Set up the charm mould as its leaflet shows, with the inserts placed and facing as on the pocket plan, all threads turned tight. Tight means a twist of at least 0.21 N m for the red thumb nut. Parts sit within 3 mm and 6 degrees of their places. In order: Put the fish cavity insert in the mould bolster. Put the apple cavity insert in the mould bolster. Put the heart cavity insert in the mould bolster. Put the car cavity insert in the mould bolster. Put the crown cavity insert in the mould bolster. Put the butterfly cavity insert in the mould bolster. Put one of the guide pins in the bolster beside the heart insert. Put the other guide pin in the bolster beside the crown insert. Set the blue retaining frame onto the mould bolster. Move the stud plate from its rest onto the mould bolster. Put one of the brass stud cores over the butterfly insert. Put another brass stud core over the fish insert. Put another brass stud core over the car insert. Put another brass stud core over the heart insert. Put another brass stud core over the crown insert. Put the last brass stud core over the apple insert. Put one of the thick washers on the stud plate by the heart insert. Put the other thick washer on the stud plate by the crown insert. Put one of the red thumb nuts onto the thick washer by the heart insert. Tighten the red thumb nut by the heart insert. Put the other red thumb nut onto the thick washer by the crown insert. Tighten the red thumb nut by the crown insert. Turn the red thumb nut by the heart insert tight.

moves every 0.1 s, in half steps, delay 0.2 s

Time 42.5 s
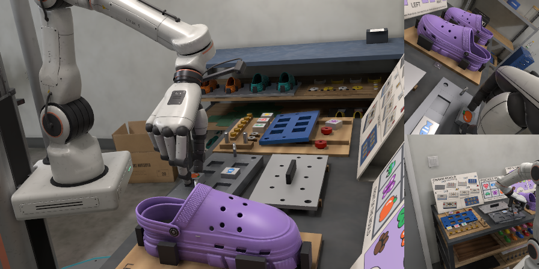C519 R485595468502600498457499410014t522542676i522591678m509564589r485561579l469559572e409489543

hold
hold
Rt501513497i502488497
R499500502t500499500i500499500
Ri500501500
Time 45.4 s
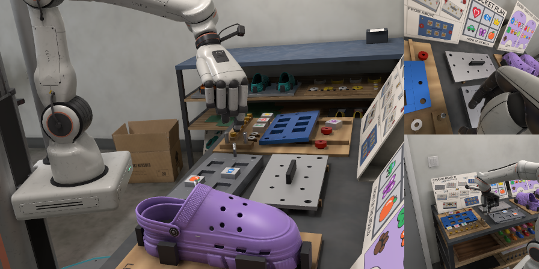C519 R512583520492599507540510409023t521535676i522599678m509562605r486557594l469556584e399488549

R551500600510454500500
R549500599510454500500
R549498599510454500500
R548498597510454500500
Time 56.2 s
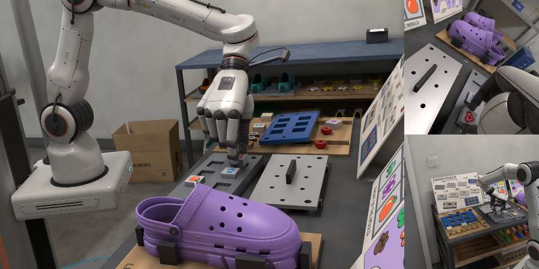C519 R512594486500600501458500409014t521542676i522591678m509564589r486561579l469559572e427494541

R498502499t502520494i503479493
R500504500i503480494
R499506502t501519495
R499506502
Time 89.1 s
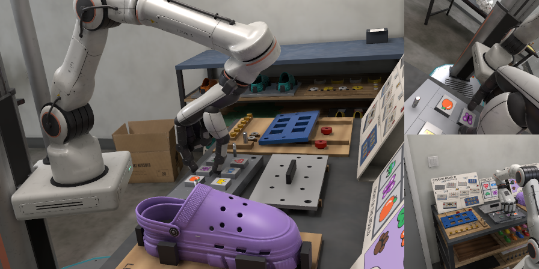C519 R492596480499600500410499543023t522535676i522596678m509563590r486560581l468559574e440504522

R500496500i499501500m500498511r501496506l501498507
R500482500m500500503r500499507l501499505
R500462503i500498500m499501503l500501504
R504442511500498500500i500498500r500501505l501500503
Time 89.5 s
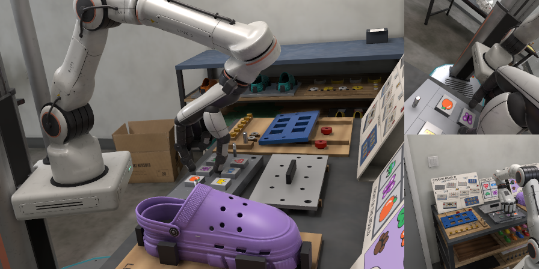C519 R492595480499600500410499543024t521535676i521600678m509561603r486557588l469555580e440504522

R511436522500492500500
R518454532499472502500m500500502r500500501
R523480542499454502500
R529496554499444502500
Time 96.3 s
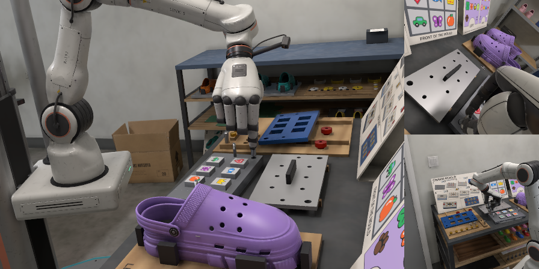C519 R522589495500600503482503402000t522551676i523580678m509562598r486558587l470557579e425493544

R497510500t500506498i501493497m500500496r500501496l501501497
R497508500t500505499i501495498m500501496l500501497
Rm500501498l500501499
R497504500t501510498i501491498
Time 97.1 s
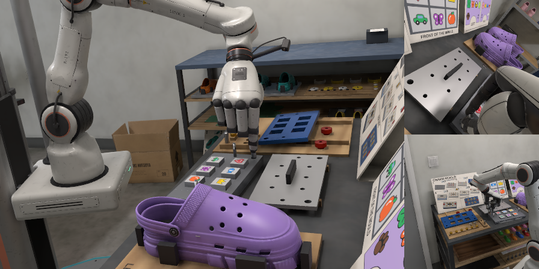C519 R522591495500600504482504402000t522552676i523580678m509564592r486560581l469559574e426493544

R498486499t500504499i500495498m500499501r500500501l501500501
R498490499t500503499i500497499m500499503r500499503l501499503
Rt500504499m500499504r500499504l501499503
Rm500499504l501499503
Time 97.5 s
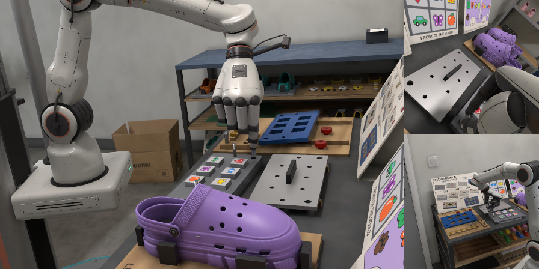C519 R522589495500600504482504402000t522551677i523580678m510563592r486560582l469559574e425493544

Rr500499502
hold
R499498502496500502500
R500498503491500505500
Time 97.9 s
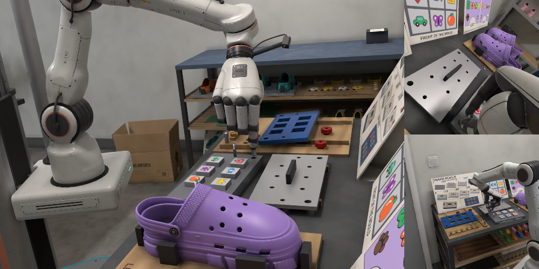C519 R522589495500600504482504402000t522551677i523580678m510562595r486559585l469558577e425493544

R503500505488500508500
R502504507489500507500
R500504503492500504500t501505499m499500501
R499504502t501504499
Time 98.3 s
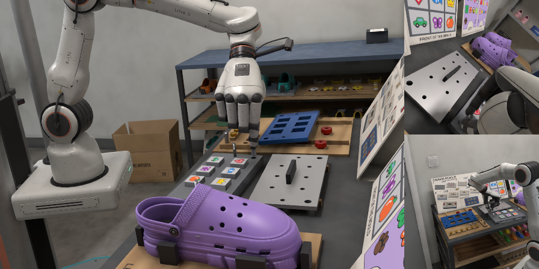C519 R522590496495600496482496402000t522551677i523580678m510562595r486559585l470557577e429494545

R497506500r500500501
R497508500l501500501
R498508499t500504499
R500506500
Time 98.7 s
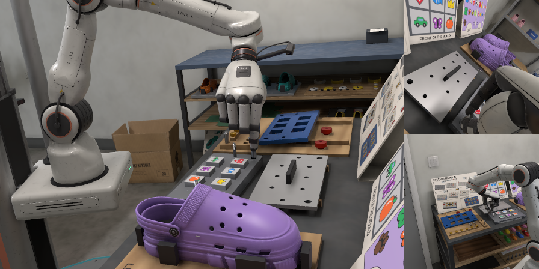C519 R522591496495600494482494402000t522551677i523580678m509562596r486559585l470558577e429494545

hold
hold
R497498500
hold
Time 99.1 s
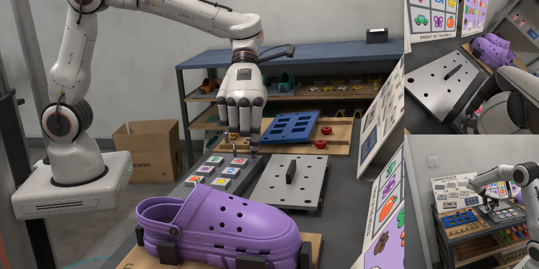C519 R522592496495600495482494402000t522551677i523580678m509562596r486559586l470557578e430495545

Rt500502499i500498499
Rt499500500i500499500
Rt500499500i500501500
Rt500498500i500502500
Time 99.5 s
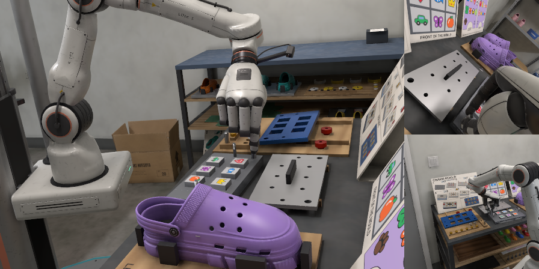C519 R522592496495600495482494402000t522551677i523580678m509562596r486559586l470557578e430495545

Rt501498500i500503500
Rt500497500i499504500
Rt500492500i499509500m500500503r500500503l500499502
Rt500488500i499514500l500498504
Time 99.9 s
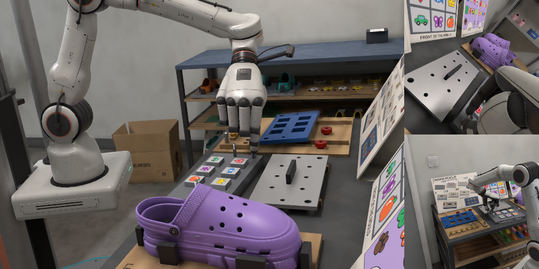C519 R522592496495600495482494402003t522548677i523582678m509562597r486559586l470557578e430495545

Rt500489500i499514500m500500503
Ri499509500m500500503r500500503l501499503
Rm500500503r500500503l501500503
Rm500500503r500500503
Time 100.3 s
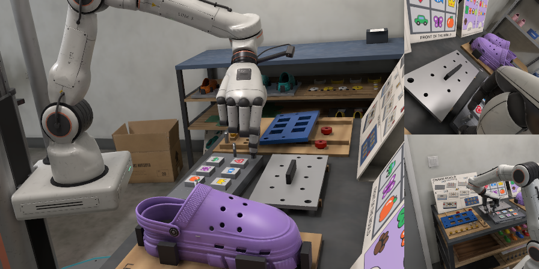C519 R522592496495600495482494402021t522537677i522596678m509563600r486559589l469555582e430495545

Rm500500503r500499502
hold
R498490499m500500502r500499501
R498476499
R494464511500498500500
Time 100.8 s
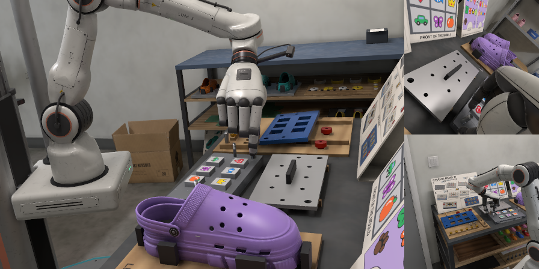C519 R522592496495600495482494402024t521535677i522599678m509562604r486558593l470555584e430495545

R485464529501496498500
R474472551503492497500
R465486572505490497500
R459496585505488497500
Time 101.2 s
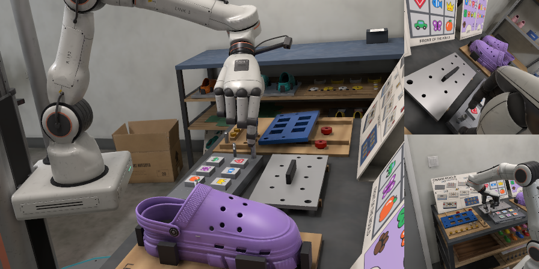C519 R521585500496600495484494401024t522535677i521599678m509562605r486557593l470555584e423492547

R458500587505486497500
R459498583507486498500
R463498575506488499500
R469504557506492499500
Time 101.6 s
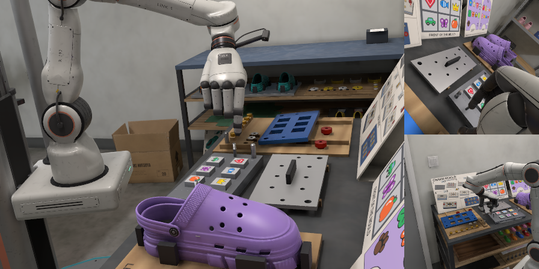C519 R514585516499600497493497400024t522535677i521599678m509562605r486557593l470555584e413490549

R481514533504496501500
R492516514504498501500
hold
hold
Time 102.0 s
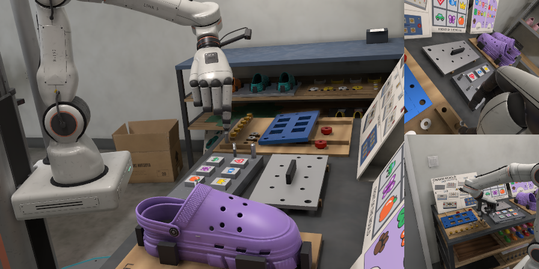C519 R507586529500600499499499400024t522535677i521599678m509562605r486557593l470555584e405488550

hold
R500508500t500506500i500494500
R500518500i500489500
R498522499i500495500
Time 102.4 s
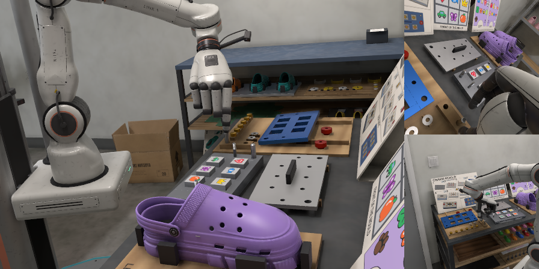C519 R507587529500600501499501400024t522535677i521599678m509562605r486557593l470555584e405488550

R498520499t500505500i500494500
R498520499t500502499i500497499
R498520499t501511497i502487497m500500498r500500498l500500498
Rt499500500i500499500m500500501r500500501l500500501
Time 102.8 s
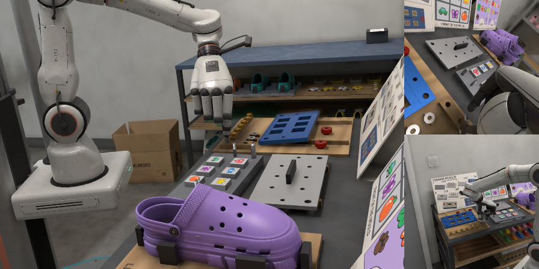C519 R507591529500600501500501400014t522541677i522591678m509562605r486557593l470555584e407489550

Rt500508498i501492498m500500498r500500499l500500499
Rt499496502i499506502m500500502r500500502l500500501
R499500502t500498501i499504501r500500501
hold
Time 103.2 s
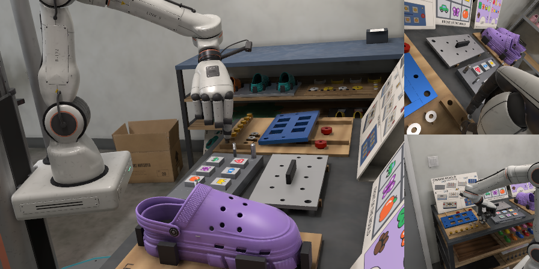C519 R507594529500600501499501400005t522546676i523584677m509562605r486557593l470555584e408489550

Rt500502500i500498500
Rt500505500i501495500
Rt500505500
Rt500505500i501495500
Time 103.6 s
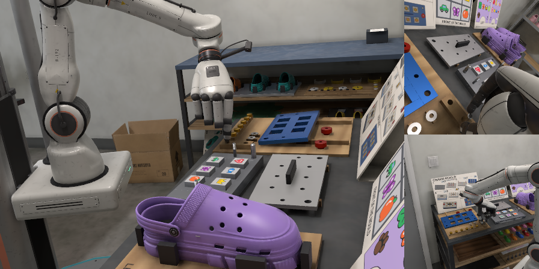C519 R507594529500600501499501400007t521546677i522586678m509562606r486557594l470555584e408489550

Rt500501500i500499500m500500499
Rt501509497i501491497m500500498r500500498l501500499
Rt502519493i503481492m500499495r500500496l501501496
Rt502525491i504475490r500500496
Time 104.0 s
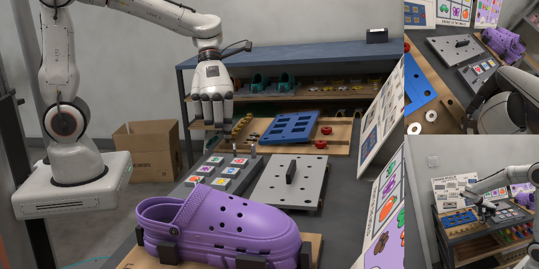C519 R507594529500600501499501400000t522550677i523582678m509562606r486557594l470555584e408489550

R498496499t502525491i504475490m500500495r500500496l501501496
R498480499t503527490i505474489m500500495r500500496l501501497
R498462496t503526490r500500496l501501497
R498446480t503523491i504476490m500500496r500501496l500501497
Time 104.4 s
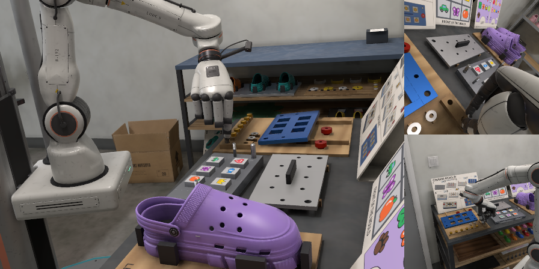C519 R507594529500600501499501400000t521553676i523579677m509562601r486557590l470556580e408489550

R496440461t504520493i498478491m500500496r500501496l500500497
R492460430t508517494i497481492m500500496r499501496l500501497
R490484404t510516495i499482493m500500496r499501496l500501497
R490500392t511515495i501483493m500501496l500501497
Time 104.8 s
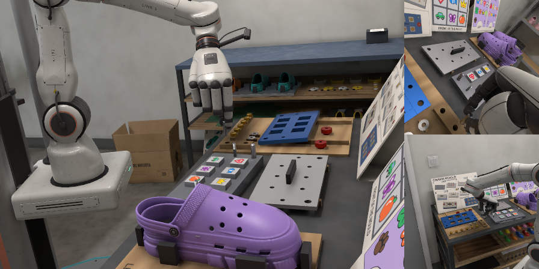C519 R507584525500600501500501400000t516555675i527579678m509562595r486558585l470558576e403488550

R490500394t510514495i501485494r500502498l500501498
R490500394t508513496i502486495m500502498r500502498
R488498393t503514495i502487495
R488500393t502517494i503484494m500501499r499502499
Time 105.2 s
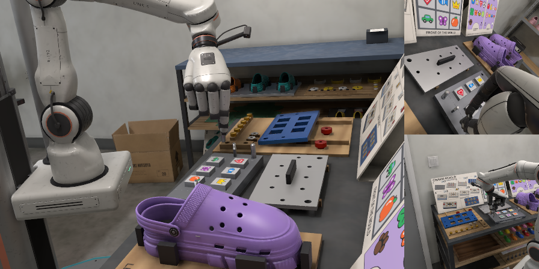C519 R505582504500600503500503400000t522553676i523580678m509563590r486559581l469559573e401488548

R490500392t501518494i503483494
R490500394t500519493i503481492
R488498393t501520493i503480492
R488500393t500520493
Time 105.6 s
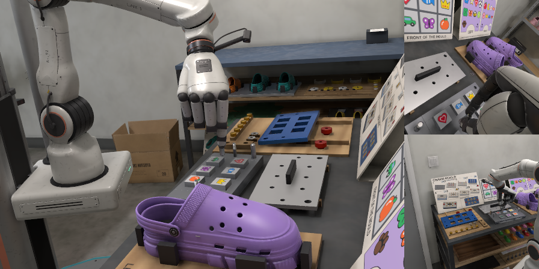C519 R502582481500600503500503400000t525553676i524580678m509564589r485561580l469559572e404488546

R489500396t501521493i504479492
R490508407
R491516421
R497528456t500519493
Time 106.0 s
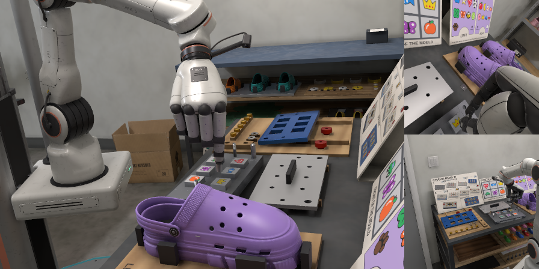C519 R500582458500600503500503400000t524553676i524580678m509564589r485561580l469559572e410489541

R498532486t499518494i502480493
R500524500t499517494i502482493
Rt499516494
Rt500514495i503484494
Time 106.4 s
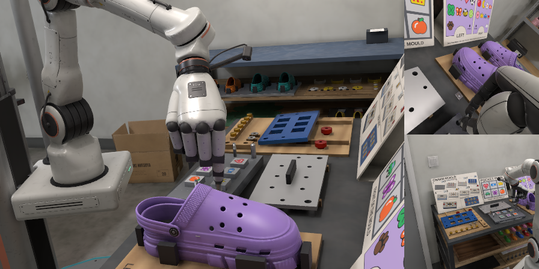C519 R499588447500600503500503400000t524553676i524580678m509564589r485561580l469559572e414491536

Rt499513496i502485495
Ri502486495
hold
hold
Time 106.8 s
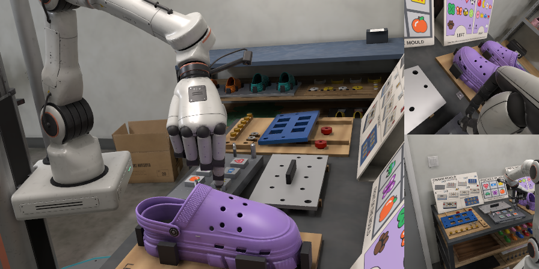C519 R499589447500600502500502400000t523553676i523580678m509564589r485561580l469559572e414491536

R500500503t500513496i502486495
Rt501512496i502487495
R499498502
Ri502488496
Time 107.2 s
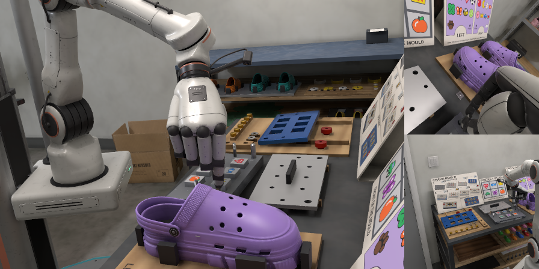C519 R499589447500600502500502400000t522553676i523580678m509564589r485561580l469559572e414491536

Ri502487495
R499500502t502515495i502485494
R499502502496500499500
R500504503493500499500t502516495i503484494
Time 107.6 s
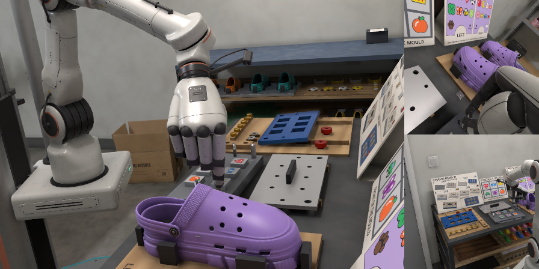C519 R499589447500600502500502400000t522552676i523580678m509564589r485561580l469559572e414491537

R499504504t502518494i503483494
R499504502i503482494
R499506502
R499508502
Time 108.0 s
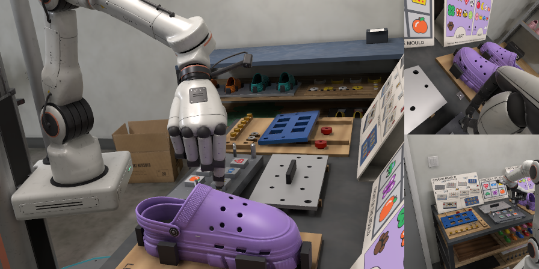C519 R499590447500600498499498400000t521553676i523580677m509564589r485561580l469559572e414490537

R499508502t503516495i503484494
R499508502t502514496i502486495
Rt502512496i502487495
Rt502511496i501488495
